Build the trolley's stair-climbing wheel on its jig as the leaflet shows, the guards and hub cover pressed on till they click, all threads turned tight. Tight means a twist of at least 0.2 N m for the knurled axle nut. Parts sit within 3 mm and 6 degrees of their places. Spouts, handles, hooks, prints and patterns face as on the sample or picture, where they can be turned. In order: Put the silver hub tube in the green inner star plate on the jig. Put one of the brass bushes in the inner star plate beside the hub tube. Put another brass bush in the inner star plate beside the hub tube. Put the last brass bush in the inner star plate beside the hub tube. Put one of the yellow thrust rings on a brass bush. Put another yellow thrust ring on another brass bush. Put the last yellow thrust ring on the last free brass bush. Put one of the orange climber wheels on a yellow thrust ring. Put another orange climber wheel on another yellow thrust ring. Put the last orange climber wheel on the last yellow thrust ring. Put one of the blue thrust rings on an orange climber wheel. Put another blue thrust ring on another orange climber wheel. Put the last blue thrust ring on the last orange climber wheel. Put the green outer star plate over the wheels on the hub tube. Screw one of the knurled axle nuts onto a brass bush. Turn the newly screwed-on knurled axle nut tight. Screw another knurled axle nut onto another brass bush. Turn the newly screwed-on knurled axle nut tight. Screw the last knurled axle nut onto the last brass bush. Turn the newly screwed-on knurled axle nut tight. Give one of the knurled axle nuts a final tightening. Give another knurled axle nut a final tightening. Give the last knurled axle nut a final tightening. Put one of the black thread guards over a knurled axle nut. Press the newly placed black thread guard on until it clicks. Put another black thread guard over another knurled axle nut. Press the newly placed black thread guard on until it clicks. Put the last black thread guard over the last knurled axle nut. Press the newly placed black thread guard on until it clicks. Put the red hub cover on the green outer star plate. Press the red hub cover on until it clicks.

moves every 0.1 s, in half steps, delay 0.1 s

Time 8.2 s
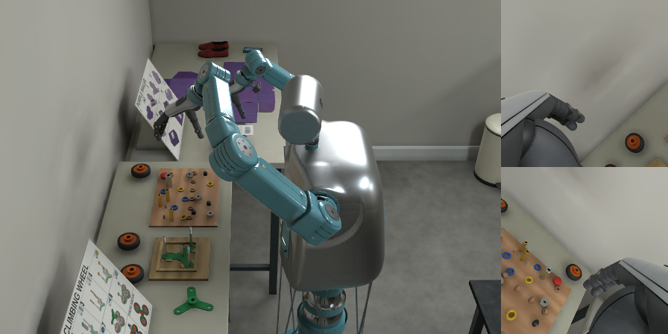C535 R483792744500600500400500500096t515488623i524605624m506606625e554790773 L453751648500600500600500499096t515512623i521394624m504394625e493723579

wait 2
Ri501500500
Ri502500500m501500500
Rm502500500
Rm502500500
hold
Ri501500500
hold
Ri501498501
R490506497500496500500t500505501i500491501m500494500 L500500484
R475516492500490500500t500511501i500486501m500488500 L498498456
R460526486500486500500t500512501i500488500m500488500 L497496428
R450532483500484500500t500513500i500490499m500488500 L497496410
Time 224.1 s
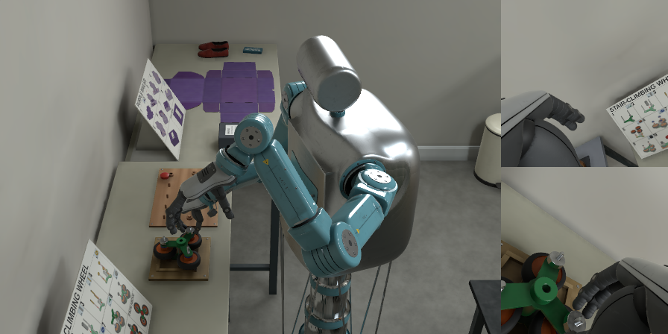C535 R456836644499600500400499510027t516524625i524566625m506567625e525799703 L479709502500600500596500529096t515512623i521394624m504394625e543716488

R502502498500386498500i500501500m500501500
R502502498500386498500t500501500
R502502500500386496500i500502500m500501500
R502500500500394498500e415404538
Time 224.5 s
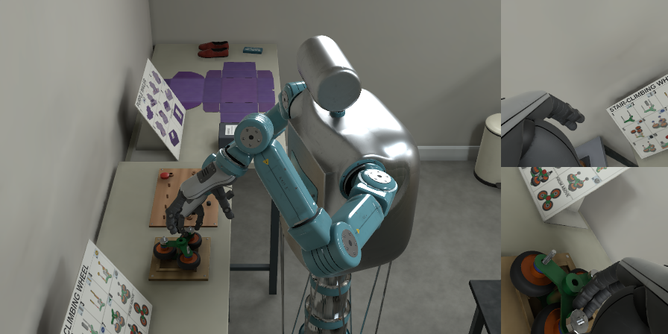C535 R456837644499600501426500433028t515524624i524567625m506568625e512780721 L479709502500600500596500529096t515512623i521394624m504394625e543716488

R498498502500402498500e415414514
R497500506500406498500e429444491
R496500504500406498500
R500498500498404498500
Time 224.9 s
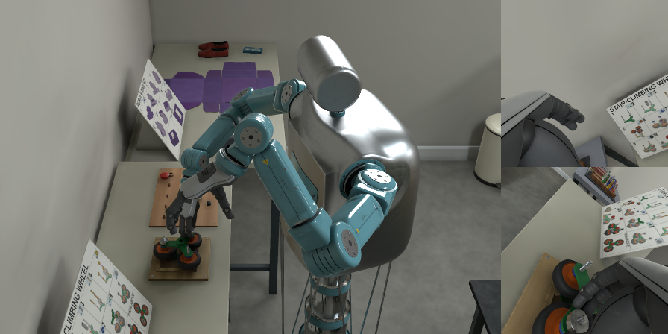C535 R456837644499600501488501401028t516525624i524569625m506568625e498768721 L479709502500600500596500529096t515512623i521394624m504394625e543716488

R500498498498398498500
R500498498500390498500
R500498498500388498500
R500498498500388500500
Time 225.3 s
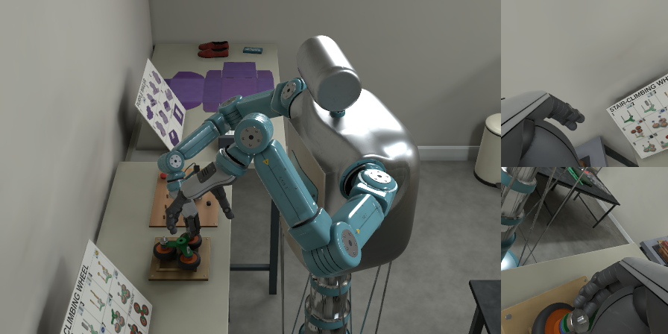C535 R456836644500600500560500420028t516525624i524569625m506568625e487771706 L479709502500600500596500529096t515512623i521394624m504394625e543716488

R500500500502386500500
R498500500502386500500e454486414
R498500500502388502500
R498500500502398502500
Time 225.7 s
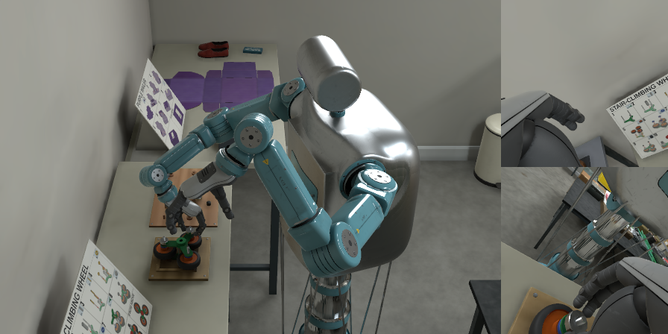C535 R456836644500600499598499480028t516525624i524569625m506568625e479771692 L479709502500600500596500529096t515512623i521394624m504394625e543716488

R500500502502438500500e483486465
R500498502502478500500
R498500502
hold
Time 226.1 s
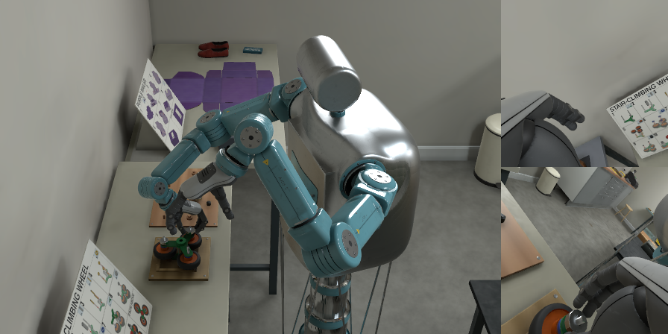C535 R456836644500600500596500528028t516525624i524569625m506568625e475768684 L479709502500600500596500529096t515512623i521394624m504394625e543716488

hold
Rt500503500i500498500m500497500
Rt500505500i500497500m500496500
Rm500496500
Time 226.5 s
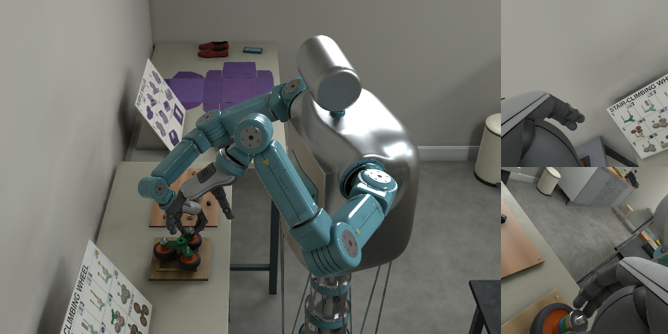C535 R456836644500600500596500528025t516527624i524567625m506566625e475768684 L479709502500600500596500529096t515512623i521394624m504394625e543716488

R500500500500506502500t499499500i500497500m500496500
R502500498500540502500i500497501m500501500
R502500500500578500500i500497501
R500500502500600500500i500496500m500501500
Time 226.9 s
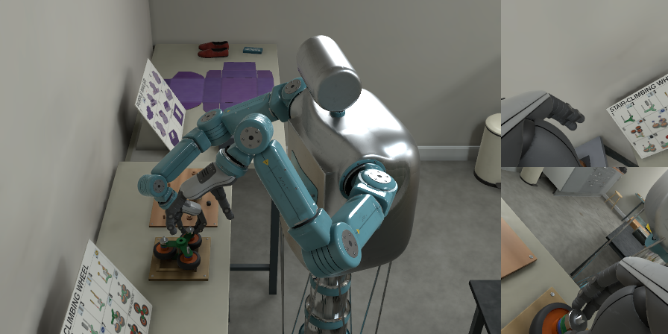C535 R456836644499600501600501499024t515526624i524564626m506565625e477769689 L479709502500600500596500529096t515512623i521394624m504394625e543716488

R498500500498608500500t501504499i499498499m500498499
R500500498498610500500t501512497i499495498m500494498e540502585
R500500500500612500500t502518495i498492497m499491497
R500500500500612500500t502519495i499491497m499491497
